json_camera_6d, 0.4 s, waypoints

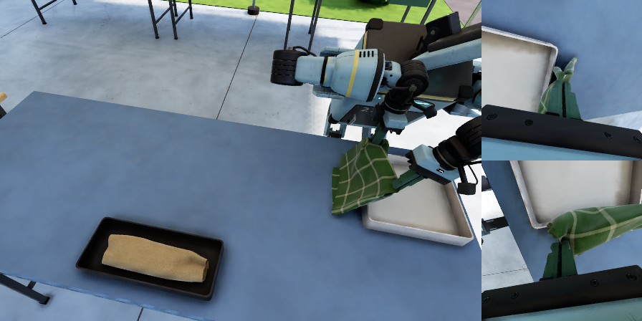R 414 -66 824, -2 65 76, -16 75 -65, 3. L 420 63 717, -40 54 74, -90 -37 -22, 2. Base. Camera 750, 3 -65 -76
{"right": {"position": [0.414, -0.066, 0.824], "rotation": [0.986, 0.139, -0.087, -0.162, 0.746, -0.645], "gripper": 0.003}, "left": {"position": [0.420, 0.063, 0.717], "rotation": [-0.155, 0.755, -0.638, -0.902, -0.371, -0.221], "gripper": 0.002}, "base": [0.000, 0.000, 0.000]}

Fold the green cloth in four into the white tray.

{"right": {"position": [0.413, -0.066, 0.825], "rotation": [0.986, 0.139, -0.088, -0.163, 0.747, -0.645], "gripper": 0.002}, "left": {"position": [0.419, 0.062, 0.717], "rotation": [-0.155, 0.754, -0.638, -0.902, -0.372, -0.221], "gripper": 0.000}, "base": [0.000, 0.000, 0.000]}
